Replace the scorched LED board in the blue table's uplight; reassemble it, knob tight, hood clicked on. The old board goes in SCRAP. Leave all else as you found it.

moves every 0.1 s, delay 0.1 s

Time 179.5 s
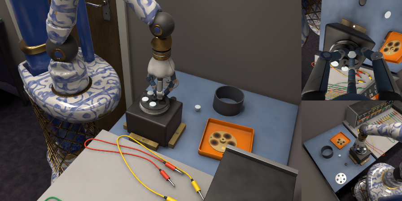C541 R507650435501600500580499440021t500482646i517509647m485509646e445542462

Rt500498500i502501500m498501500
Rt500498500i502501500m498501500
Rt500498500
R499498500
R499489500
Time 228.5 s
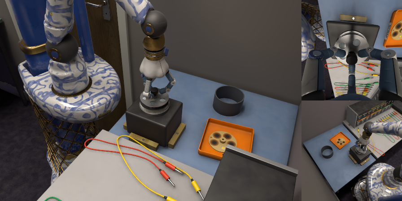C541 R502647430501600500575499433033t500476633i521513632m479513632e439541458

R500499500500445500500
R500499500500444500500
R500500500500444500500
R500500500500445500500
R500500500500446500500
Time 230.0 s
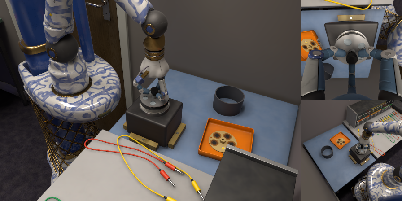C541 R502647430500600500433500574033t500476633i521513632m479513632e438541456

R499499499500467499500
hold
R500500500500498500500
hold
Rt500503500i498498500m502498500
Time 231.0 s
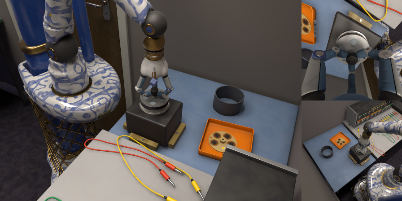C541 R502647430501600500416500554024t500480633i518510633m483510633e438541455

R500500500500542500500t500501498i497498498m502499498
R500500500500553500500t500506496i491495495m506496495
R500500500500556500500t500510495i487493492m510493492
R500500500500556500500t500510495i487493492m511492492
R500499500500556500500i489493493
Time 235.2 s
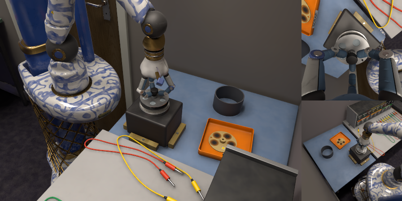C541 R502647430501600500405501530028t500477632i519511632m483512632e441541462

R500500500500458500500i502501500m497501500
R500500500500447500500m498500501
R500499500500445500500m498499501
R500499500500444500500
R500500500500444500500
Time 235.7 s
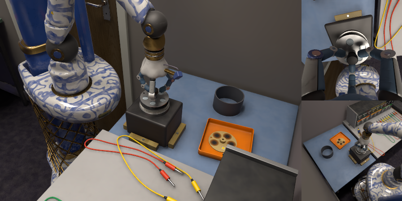C541 R502647430500600500417500444033t500475632i521512632m479512632e440541460

R500500499500446500500
R500500500500445500500
R500500500501445500500
R499500500501445500500
R500500500500444500500
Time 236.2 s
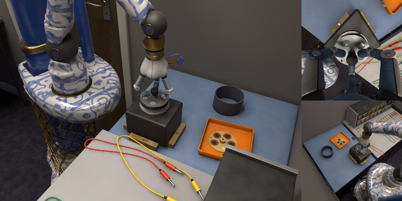C541 R502647430501600500503500400033t500475632i521512632m479512632e440541459

R500499500500445500500
R500499500500445500500
R500500500500445500500
R500500500500445500500
R500500500500445500500
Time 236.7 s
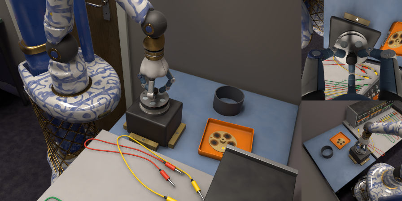C541 R502647430501600500586499450033t500475632i521512632m479512632e439541458

R500500500500445500500
R500500500500444500500
R500500499500444500500
R500500500500445500500
R500500500500445500500
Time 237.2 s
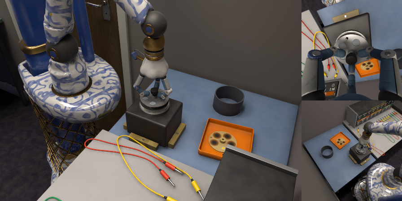C541 R502647430501600500588499547033t500475632i521512632m479512632e438541457

R499500500500446500500
R499499500500446500500
R500499500500445500500e501500502
R500500500500444500500
R500500501500445500500
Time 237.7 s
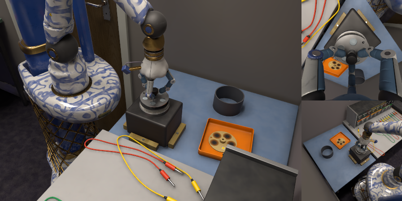C541 R502647430501600500507500600033t500475632i521512632m479512632e438541457

R500500500500446500500
R500500500500445500500
R500500500500444500500
R500499500500448499500
R500499499500468499500
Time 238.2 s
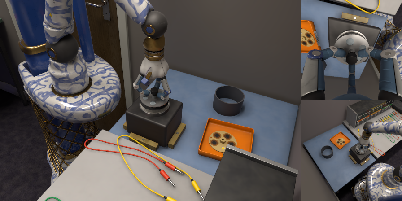C541 R502647430501600500421500561033t500475632i521512632m479512632e438541455

hold
R500500500500498500500
hold
hold
Rt500503500i498499500m502499500
R500500500500501500500t500505500i496498500m504497500
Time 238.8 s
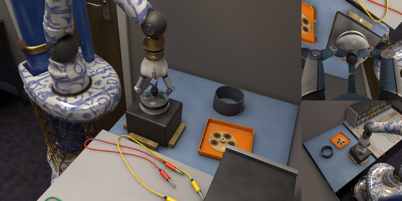C541 R502647430501600500414501552032t500476632i521512632m479512632e438541455

hold
R500500500500504500500t500504500i496498500m504497500
R500500500500523500500i500500501m504498500
R500500500500544500500t500500499i498499499m503499499
R500500500500554500500t500504497i491495494m508495494
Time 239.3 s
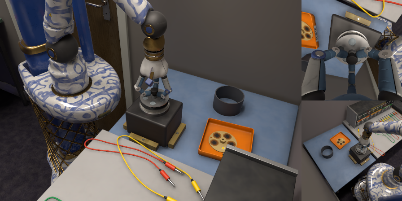C541 R502647430501600500436501577024t500480632i518510633m484510633e438541456

R499500500500556501500t500509494i484492489m513491489
R499500500500557501500t500511493i483492488m515490488
R500499500500557500500i484493489m514491489
R500499500500557500500t500510494i485493490
R500499500500557500500t500508496i487495492m512492492
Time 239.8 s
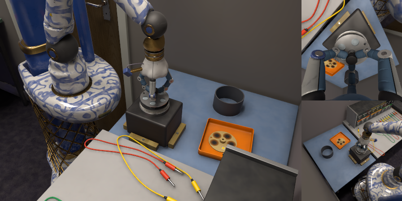C541 R502647430501600500533500594021t500481631i517508631m485509631e438541456

R499499500500557500500t500506497i489497494m509493494
R499499501500557500500t500507496i488497493m509492493
R499499501500557500500i487497492m510491492
R499499501500557500500t500509495i485496491m511490491
R500499501500558500500t500510494i483496490m512488490
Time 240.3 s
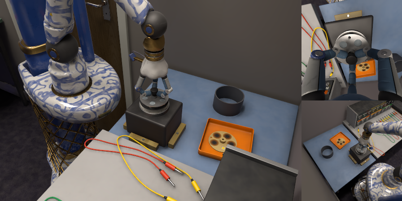C541 R502647430501600500598499519021t500481631i518506631m487511631e439541457

R500499500500557500500i482497489
R500499500500558500500m509486490
R500499501500556500500i480499489
R500499501500544500500
R500499501500529500500i480503490m506482490
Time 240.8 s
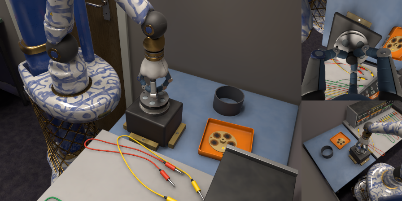C541 R502647430500600500573500431020t500482631i518502631m489514631e439541458

R500500500500492500500i481505490m506480489
R499500499i482506491m506478489
hold
Ri483505491m508478489
hold
R500500500500500500500i483506491m508478488
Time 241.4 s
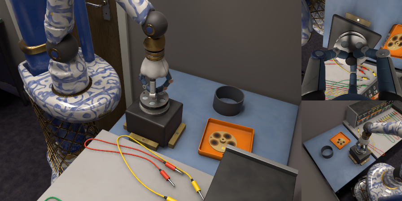C541 R502647430500600500578500437020t500482631i516503630m486514631e439541458

hold
Ri483507491
R499500499
R500500500500500500500
hold
hold
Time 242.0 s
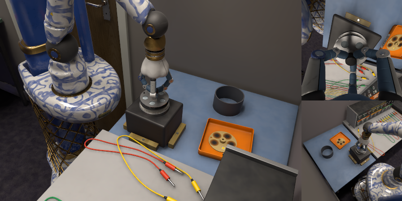C541 R502647430500600499579500438020t500482631i515505630m485513632e440541458

hold
R499500499500502500500t500508495i487502493m511483489
R498500498501504500500t500503498i494502497m504492496
Rt500499500i500501500m500499500
Rt500499500i500501500m499500500
Rt500498500i500502500m497500501
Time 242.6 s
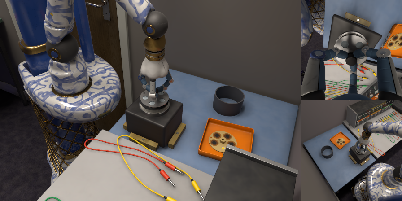C541 R502647430500600500577500436023t500480631i517504631m486515632e440541458

R499500499t500498500i500503500
Rt500495500i503505500m495500500
Rt500490501i510510501m489502500
Rt500487505i517514506m485505506
R500498500t500485512i517514513m483507513
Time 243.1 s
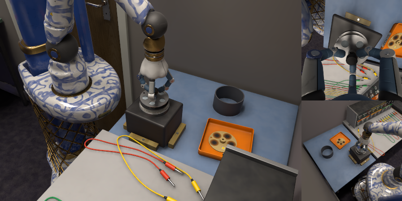C541 R501647430500600500576500436043t500470633i526513633m475517633e439541458

R500489500t500483514i512509512m486506512
R503479501500499500500t500482510i514509509m484508508
R519478508t500483504i514508504m484508503
R537484515t500483501i516510502m483509502
R549492519500500500500t500480499i516510500m483509500
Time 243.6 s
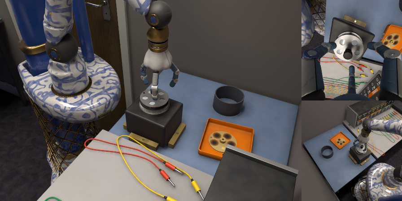C541 R509639433500600500577500436098t500444647i550528647m450529647e441541459

R553497520t500480500i516510500m484509500
R553500521t500487500i512507500m488507500
R554501521t500492500m493504500
R554500521
R553500521t500499500
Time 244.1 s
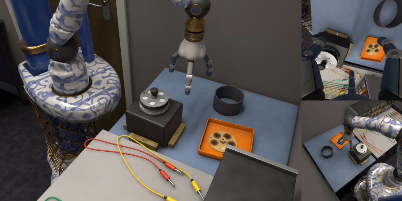C541 R537638444499600500577501436138t500423647i566539647m433538647e462550458

R553501521
R554502521
R553507520
R551515520
R543528517
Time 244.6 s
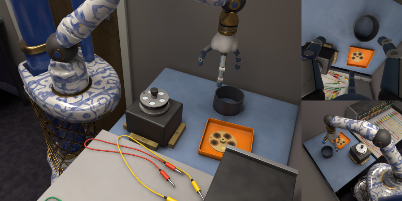C541 R565641455499600501577501436138t500423647i567539647m433538647e485570461

R535540514
R524549508
R515551505499500498500
R508544502
R503531501
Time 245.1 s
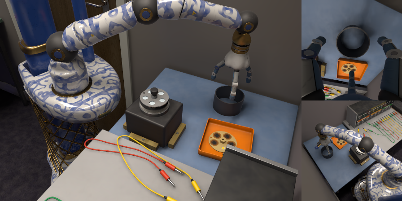C541 R577664460500600500577500436138t500423647i567539647m433538647e496589463

R500517499
hold
hold
hold
R500501501500493500500t500503500i498499500m502499500
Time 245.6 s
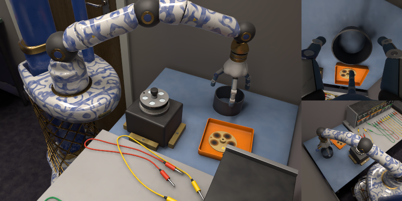C541 R577668460501600500577499436138t500423647i567539647m433538647e496590463

R500502502500488500500t500504501i496497502m505498502
R499505501500488500500t500511502i486492503m514492503
R499508501501490500500t500501500i498499500m502499500
R500514500t500508501i489494502m511493502
R500518500t500495499i506503498m494503498
